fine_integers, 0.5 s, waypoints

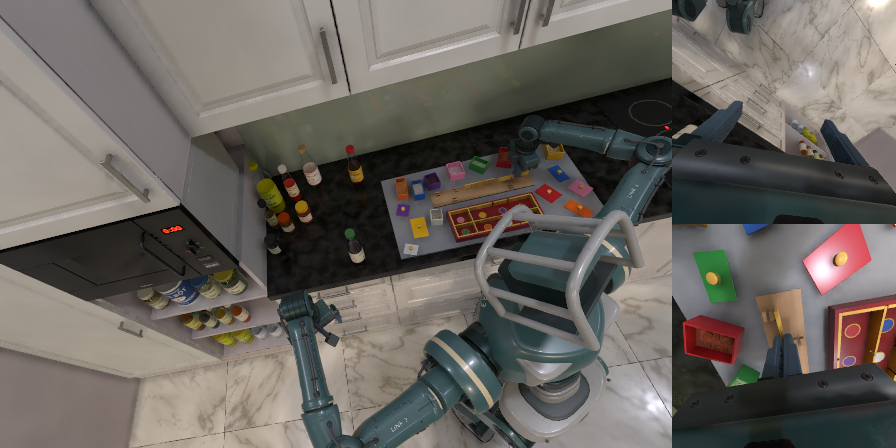R 404 -449 64, 0 0 -100, -91 42 0, 2. L 336 421 205, 0 0 -100, 0 100 0, 110. Base. Camera -18 378 1118, 55 -17 -82, -57 -80 -21
40434,-44911,6404,16875,-26497,-71,220,33600,42069,20456,1,-31415,0,11000,0,0,0

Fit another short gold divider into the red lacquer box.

38053,-41643,8662,22653,-21762,-41,20,33598,42075,20454,0,-31414,5,11000,3,-3,1
